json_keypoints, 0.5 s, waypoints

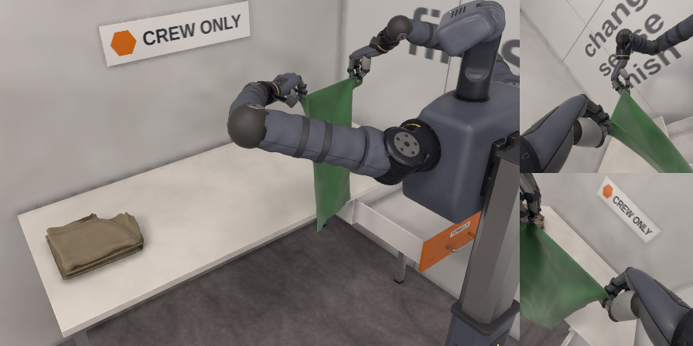R 527 -120 1347, 8 2 -100, 97 21 9, 0, tips 16 48 121, 20 60 126, 3 58 125, -12 52 122, -28 54 109. L 528 119 1347, 21 -64 -74, -23 71 -67, 0, tips 17 -49 121, 20 -58 125, 3 -54 125, -13 -50 122, -28 -53 109. Base. Camera -507 954 1877, 72 -47 -51, -56 -82 -4
{"right": {"points": [516.5, -122.5, 1467.0, 516.8, -122.3, 1346.6, 536.3, -118.2, 1348.4], "thumb": [15.9, 48.2, 120.6], "index": [19.8, 60.1, 126.2], "middle": [3.3, 57.7, 125.0], "ring": [-12.4, 52.2, 122.0], "little": [-28.1, 54.0, 109.1]}, "left": {"points": [503.4, 195.7, 1435.9, 525.7, 126.3, 1340.1, 530.3, 112.1, 1353.5], "thumb": [17.2, -49.2, 120.7], "index": [19.9, -57.8, 125.4], "middle": [3.3, -54.2, 125.0], "ring": [-12.8, -50.0, 121.6], "little": [-27.8, -52.6, 109.4]}, "base": [0.0, 0.0, 0.000]}

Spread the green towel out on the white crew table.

{"right": {"points": [516.4, -123.1, 1417.4, 516.8, -122.7, 1297.0, 536.3, -118.6, 1298.8], "thumb": [21.4, 79.7, 99.7], "index": [19.4, 33.9, 113.7], "middle": [4.9, 45.7, 119.0], "ring": [-12.4, 52.1, 122.0], "little": [-28.0, 53.9, 109.1]}, "left": {"points": [503.9, 196.4, 1384.8, 526.5, 127.1, 1288.9, 531.0, 113.0, 1302.3], "thumb": [20.9, -79.9, 100.4], "index": [19.7, -32.2, 113.3], "middle": [4.9, -43.9, 119.3], "ring": [-12.8, -49.9, 121.6], "little": [-27.7, -52.5, 109.4]}}
